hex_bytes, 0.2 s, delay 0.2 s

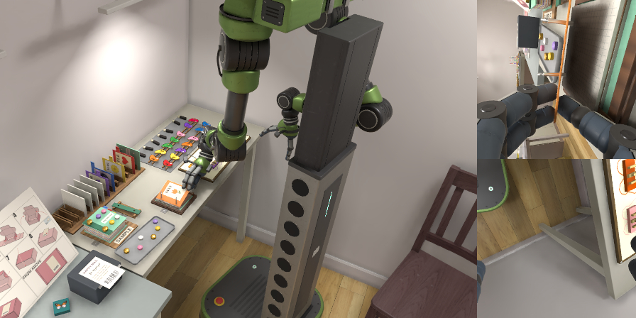R 241 1050 1548, -32 91 25, -71 -41 57, 126, tips 0 -75 146, 12 74 147, -12 74 147. L -109 1125 1326, -41 28 -87, 10 96 26, 0, tips 0 8 145, 12 -6 146, -12 -7 146. Base. Camera 1179, 5 59 81, 100 -8 0

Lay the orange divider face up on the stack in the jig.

80080080080080080000080080080080080080080080080080680D81075A7F7810FFF8008318188007DE8118007DF80A800800800
